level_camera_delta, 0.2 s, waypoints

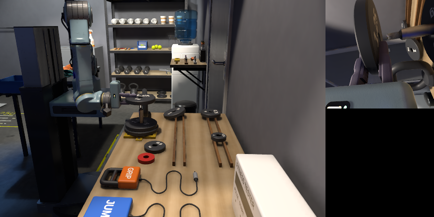R -119 290 987, 100 1 -6, -1 100 0, 16. Base. Camera 424, 0 31 95, 100 1 0

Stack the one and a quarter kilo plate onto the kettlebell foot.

R500514501500500498485 B500500500
